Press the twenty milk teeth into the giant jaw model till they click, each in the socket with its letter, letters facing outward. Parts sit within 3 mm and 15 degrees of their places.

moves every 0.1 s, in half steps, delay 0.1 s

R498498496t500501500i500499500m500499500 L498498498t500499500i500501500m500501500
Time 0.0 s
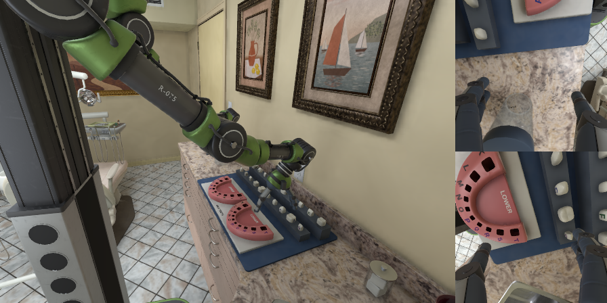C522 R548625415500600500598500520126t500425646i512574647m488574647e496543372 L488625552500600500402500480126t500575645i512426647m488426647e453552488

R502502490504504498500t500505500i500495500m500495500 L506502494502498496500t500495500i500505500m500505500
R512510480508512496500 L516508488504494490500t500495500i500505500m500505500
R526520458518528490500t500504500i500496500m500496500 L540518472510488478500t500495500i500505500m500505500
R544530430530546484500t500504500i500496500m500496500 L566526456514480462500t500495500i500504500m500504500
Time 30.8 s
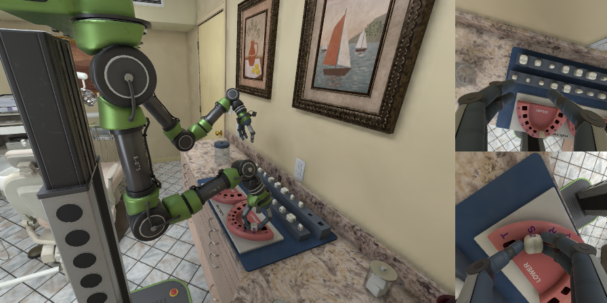C522 R529643410492599492400493506026t500480643i512524646m488523645e445601368 L529592523524597510551496414052t500535645i512466647m488466647e444586495

R512456498500510500500t500486502i500511501m500511501
R530454496502520500500i500506500m500506500
R550460496502532500500t500496500i500501500m500502500
R564464494504540500500t500498500
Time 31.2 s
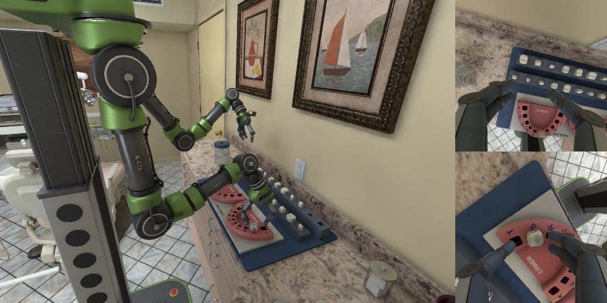C522 R531637410492599492401493511053t500465645i512536647m488535647e448601370 L528592523524597510551496414052t500535645i512466647m488466647e444586495

R570470494504546498500
R572472494504546498500
R572476494502546498500
R572478494504546498500
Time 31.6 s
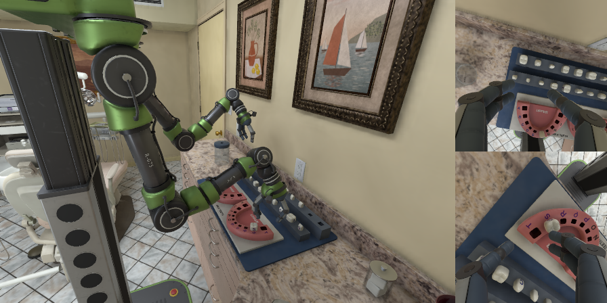C522 R544631409491600497408493538055t500464645i512536647m488535646e462598377 L529592523524597510551496414052t500535645i512466647m488466647e444586495

R572480492504548498500
R572480492504548496500
R572482494502546496500
R572484494502546496500
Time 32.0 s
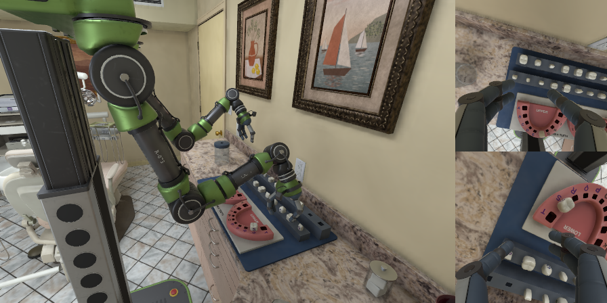C522 R556628409492600502422492562055t500463645i512536647m488535646e474594382 L528592523524597510551496414052t500535645i512466647m488466647e444586495

R572486494502546496500
R570486494502546496500
R568488494502544496500
R558492494502538496500
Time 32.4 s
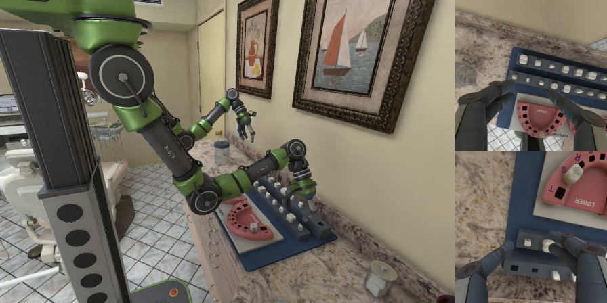C522 R567626408494600505438493578055t500463645i512536647m488535646e483590385 L528592523524597510551496414052t500535645i512466647m488466647e444586495

R542496496502528498500
R526498496500518498500
hold
hold
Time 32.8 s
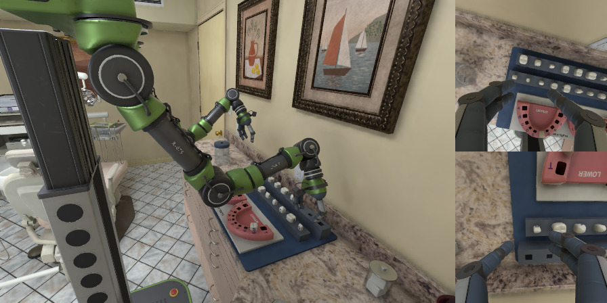C522 R576625408497600507454493588055t500463645i512536647m488535646e491585387 L528592523524597510551496414052t500535645i512466647m488466647e444586495

hold
hold
B500504500
B500514500
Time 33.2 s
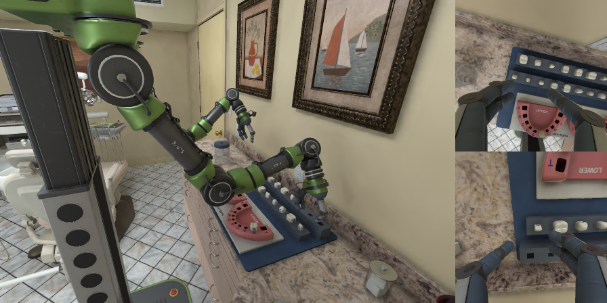C522 R576625407497600506455493589055t500463645i512536647m488535646e491585387 L528592523524597510551496414052t500535645i512466647m488466647e444586495

B500529500
B500542500
B500552500
B500557500
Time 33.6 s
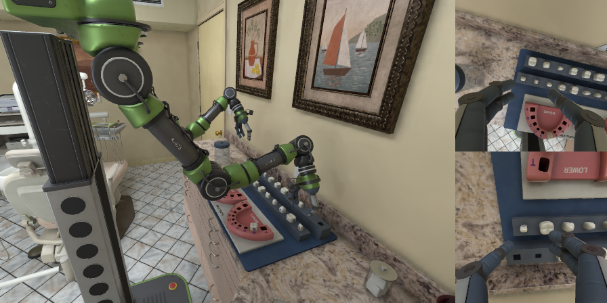C522 R572626419497600507455493589055t500463645i512536647m488535646e487585397 L524592534524597510551497414052t500535645i512466647m488466647e440586505

B500556500
B500549500
B500538500
B500525500
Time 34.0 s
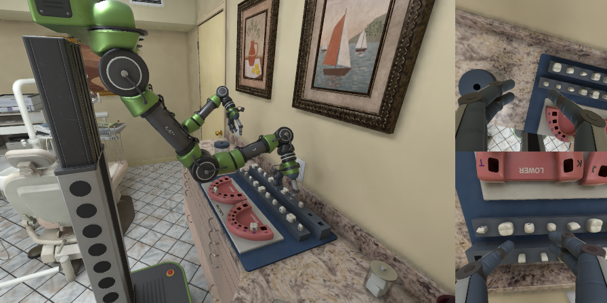C522 R561625444497600506455494589055t500463645i512536647m488536646e477585422 L513593559524597509551496414052t500535645i512466647m488466647e429586530

B500510500
hold
hold
hold
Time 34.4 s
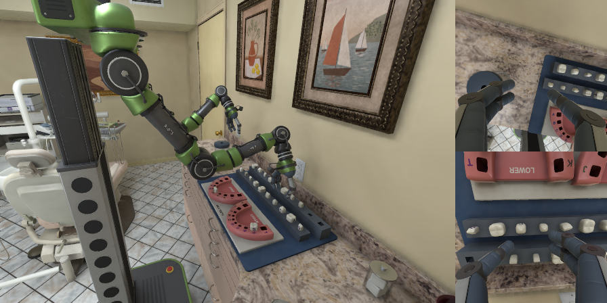C522 R561625444497600506455493589055t500463645i512536647m488536646e476585424 L513592560524597510551496414052t500535645i512466647m488466647e428586532

hold
hold
hold
hold
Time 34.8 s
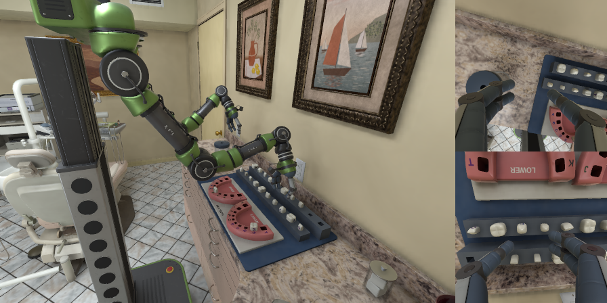C522 R561625445497600506455493589055t500463645i512536647m488536646e476585424 L513592560524597510551496414052t500535645i512466647m488466647e428586532

hold
R500500496
hold
hold
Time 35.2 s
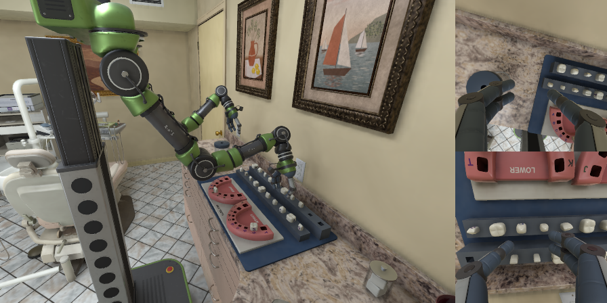C522 R561625445497600506455493589055t500463645i512536647m488536646e476585424 L513592560524597510551496414052t500535645i512466647m488466647e428586532

hold
R502498490
R506500478
R516510454
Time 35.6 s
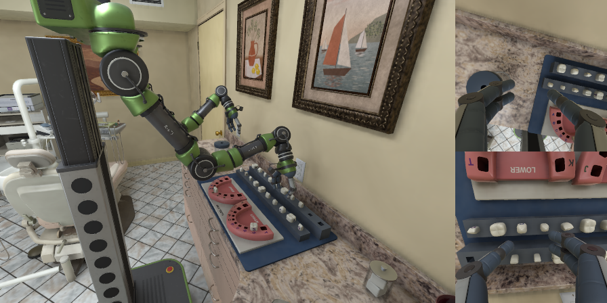C522 R561625444497600506455493589055t500463645i512536647m488536646e476585424 L513592560524597510551496414052t500535645i512466647m488466647e428586532

R524524434
R530534420
R530538420
R524534436
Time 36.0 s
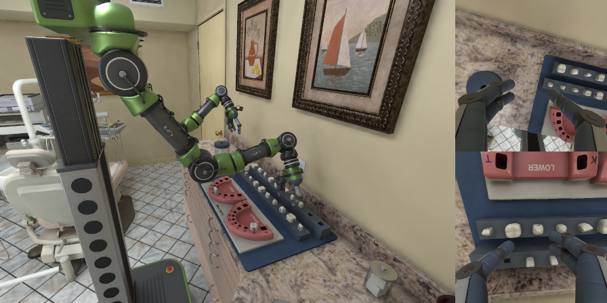C522 R565629434497600506455493589055t500463645i512536647m488536646e477585420 L513592560524597510551496414052t500535645i512466647m488466647e428586532

R516528456
R506516476
hold
hold
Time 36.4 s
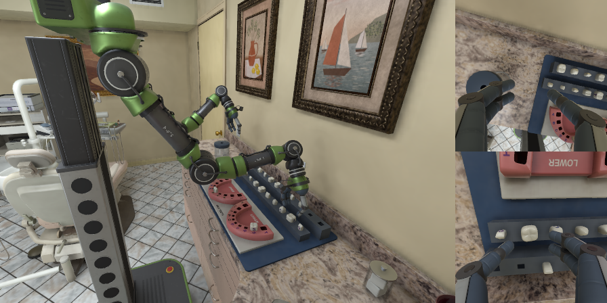C522 R568634426497600506455493589055t500463645i512536647m488536646e478585417 L513592560524597510551496414052t500535645i512466647m488466647e428586532

hold
R498510500t500504500i500496500m500496500
R500522500t500505500i500495500m500495500
R500538498500498500500t500505500i500495500m500495500
R498544498t500505500i500495500m500495500
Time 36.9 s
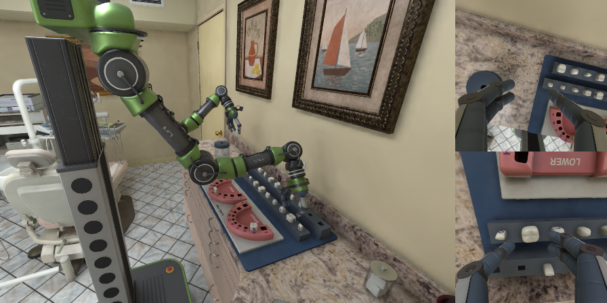C522 R568636426497600506455493589050t500466645i512533647m488533647e478585417 L513592560524597510551496414052t500535645i512466647m488466647e428586532

R498544498t500505500i500495500m500495500
R496538500t500505500i500495500m500495500
R498524500t500505500i500495500m500495500
Rt500505500i500495500m500495500
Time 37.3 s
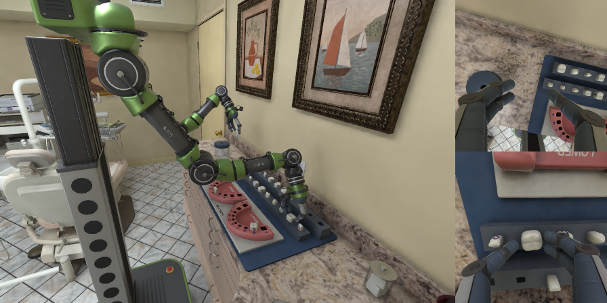C522 R569643426497600506454493589038t500472645i512528647m488527647e478585417 L513592560524597510551496414052t500535645i512466647m488466647e428586532

Rt500505500i500495500m500495500
Rt500502500i500495500m500495500
Rt500505499i500497499m500497499
R498496498t500515495i500490497m500490497
R498484498t500524490i500483494m500483494
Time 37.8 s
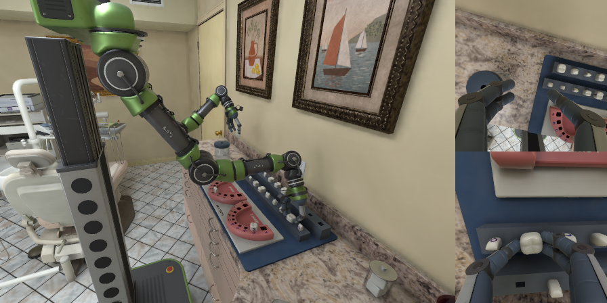C522 R569645426497600506454493589030t500476646i512523647m488523647e478585417 L513592560524597510551496414052t500535645i512466647m488466647e428586532

R498468500t500526488i500480493m500480493
R492450504504506496500i500479492m500478492
R484438512510512492500i500478492
R468438528524528482500
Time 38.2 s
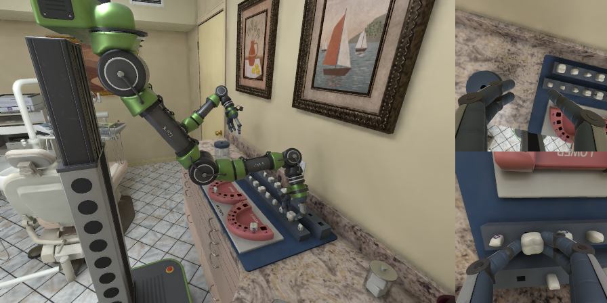C522 R568639427498600507455493589027t500479644i512523647m488523647e477586417 L513592560524597510551496414052t500535645i512466647m488466647e428586532

R454444544538542474500
R442456556548554470500
R438464562554560470500
R436474564556564474500
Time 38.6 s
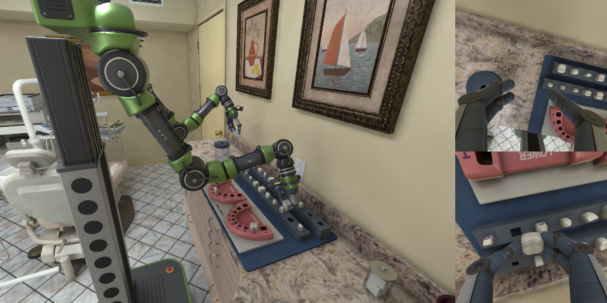C522 R563631433514596523472481594027t500479644i512523647m488523647e468591415 L513592560524597510551496414052t500535645i512466647m488466647e428586532

R436480566556566478500
R436484568556568484500
R436486568554570488500
R434488570554572494500
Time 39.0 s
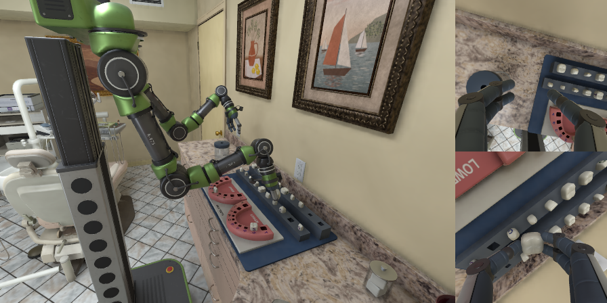C522 R551627446542580543507449586027t500479644i512523647m488523647e448598411 L513592560524597510551496414052t500535645i512466647m488466647e428586532

R434488570554572498500
R436490570552572504500
R436492570552574508500
R436494572550574514500
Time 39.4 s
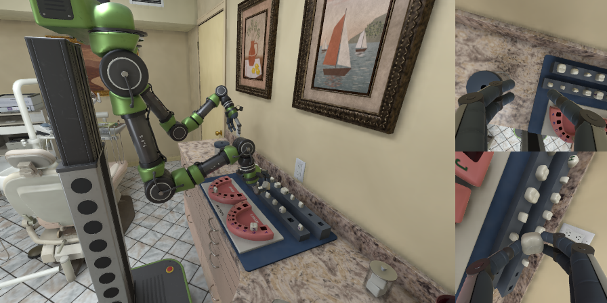C522 R542625457560567544534429562027t500479644i512523647m488523647e439600409 L513592560524597510551496414052t500535645i512466647m488466647e428586532

R436494574548574520500
R436494574544574524500
R438494574542574530500
R436494574538574534500
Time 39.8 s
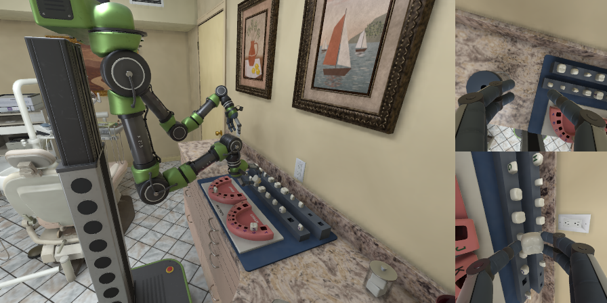C522 R531624471571563531562423514027t500479644i512523647m488523647e434600409 L513592560524597510551496414052t500535645i512466647m488466647e428586532

R438494574536574540500
R438496574532572544500
R438498574528570548500
R440498576524568552500
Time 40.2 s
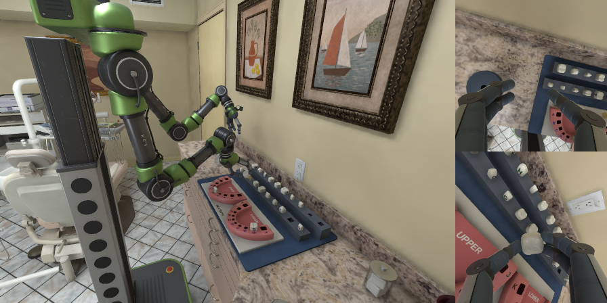C522 R522623482567572517574437475027t500479644i512523647m488523647e437600412 L513592560524597510551496414052t500535645i512466647m488466647e428586532

R440498576520568556500
R440500574514566560500
R442504574510564562500t500523490
R444508572506560564500
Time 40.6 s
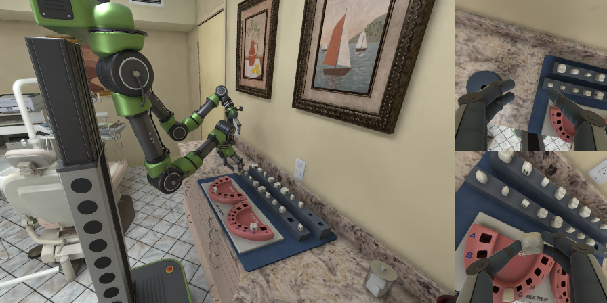C522 R510624496542591502570469436027t500479644i512523647m488523647e446597424 L513592560524597510551496414052t500535645i512466647m488466647e428586532

R448510566502554560500
R458514550500540548500
R470514534498528534500
R484512516
